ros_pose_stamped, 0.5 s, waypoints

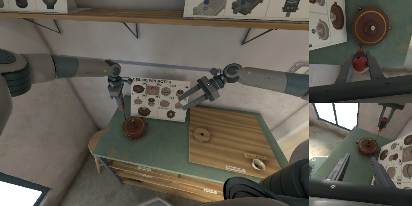R 511 -298 1150, 13 77 -62, 99 -17 0, 60. L 692 20 1047, 0 0 -100, -96 29 1, 33. Base. Camera 134 -27 1587, 68 -21 -70, -29 -96 0
right_pose: {position: {x: 0.5114, y: -0.2978, z: 1.1500}, orientation: {x: -0.688, y: -0.580, z: -0.333, w: 0.281}}
right_gripper: {position: 0.0603}
left_pose: {position: {x: 0.6920, y: 0.0205, z: 1.0466}, orientation: {x: 0.595, y: -0.803, z: -0.002, w: 0.001}}
left_gripper: {position: 0.0327}
base: {forward: 0.0000, left: 0.0000, turn_left: 0.000}

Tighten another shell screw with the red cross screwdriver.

right_pose: {position: {x: 0.5113, y: -0.2977, z: 1.1498}, orientation: {x: -0.688, y: -0.580, z: -0.333, w: 0.281}}
left_pose: {position: {x: 0.6915, y: 0.0208, z: 1.0410}, orientation: {x: 0.577, y: -0.817, z: -0.002, w: 0.001}}
left_gripper: {position: 0.0228}
base: {forward: 0.0001, left: -0.0001, turn_left: 0.000}
